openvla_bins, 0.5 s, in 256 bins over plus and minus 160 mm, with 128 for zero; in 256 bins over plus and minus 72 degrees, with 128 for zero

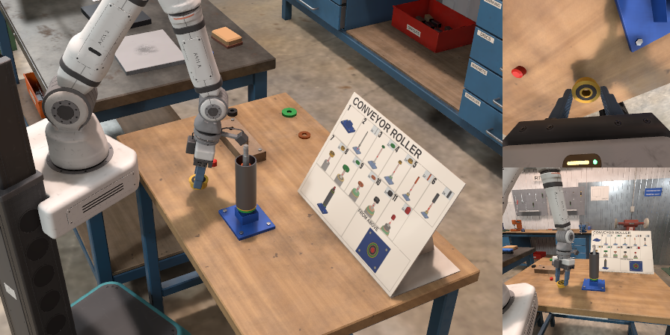R -136 25 1832, -20 80 57, 2 58 -81, 50. Camera 1943, 0 -81 -59

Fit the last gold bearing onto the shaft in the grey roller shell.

156 66 51 128 128 128 93
